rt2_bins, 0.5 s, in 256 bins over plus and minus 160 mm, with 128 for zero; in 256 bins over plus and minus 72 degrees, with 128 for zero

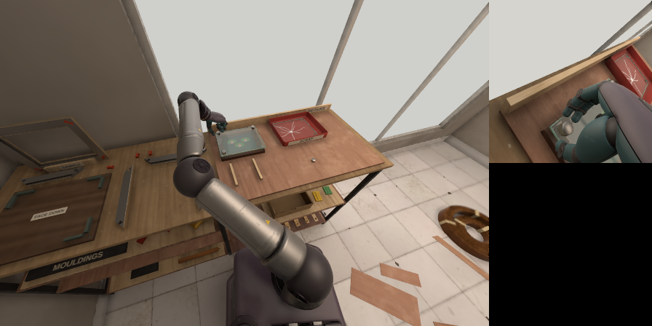R 678 258 73, -1 1 -100, 63 -77 -1, 33, tips 15 23 124, 24 72 125, 6 72 125, -10 41 60, -22 40 54. Base. Camera 19 153 609, 64 -3 -77, -5 -100 0

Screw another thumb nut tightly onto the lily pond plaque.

0 127 127 126 129 128 224 167 128 128 128 128 127 128 128 128 128 128 127 131 129 127 131 128 128 128
